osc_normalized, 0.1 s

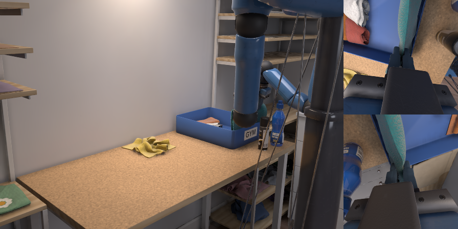R 457 -194 185, 30 -12 -94, 93 27 26, 15. L 416 -56 185, 31 -12 -94, -93 -27 -26, 8. Base. Camera -906 1083 615, 84 -47 -26, -49 -87 1

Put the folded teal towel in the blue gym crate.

[-0.015, -0.006, -0.062, -0.009, 0.031, 0.000, 0.76, -0.014, -0.003, -0.061, -0.010, 0.024, -0.006, 0.87, 0.000, 0.000, 0.000]
